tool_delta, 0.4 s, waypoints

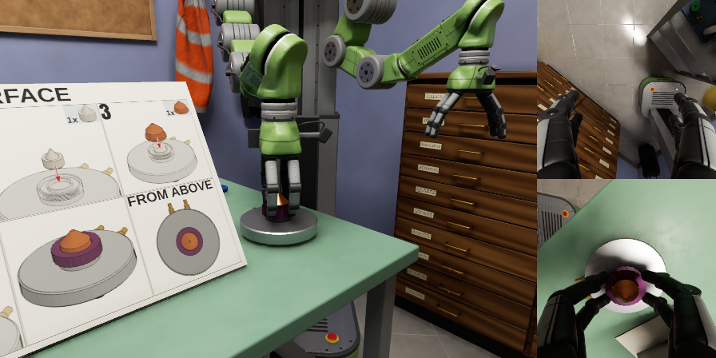R 17 217 627, 0 100 0, 12 0 -99, 43, tips 19 -31 146, 18 28 146, -18 30 146, -18 -32 146. L 455 125 863, 0 100 0, -99 0 10, 126, tips 18 74 147, 18 -74 147, -18 -74 147, -18 74 147. Base. Camera 270, 0 26 96, 100 1 0

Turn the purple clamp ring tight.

R499499497500500502515t500490500i500512500m500511500r500490500 L500500500500500500500 B500500500
